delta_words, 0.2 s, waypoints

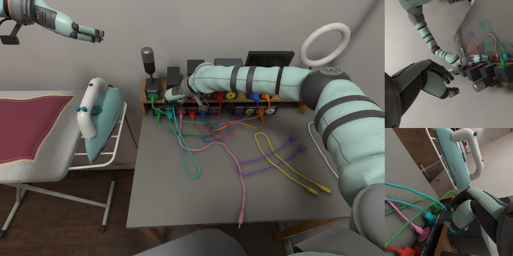R -56 494 489, -8 94 32, -100 -9 0, 0, tips 14 30 91, 16 44 93, 6 37 56. L -236 225 463, 45 53 72, -85 0 53, 20, tips 13 -23 105, 18 -55 105, 4 -56 105. Base. Head -19 46. Camera 605, 3 79 61, 100 -3 0

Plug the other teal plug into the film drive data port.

R right 1 down 1 away 5t500503499i500496498m500500500 L right 0 open 1t500500500i500500500
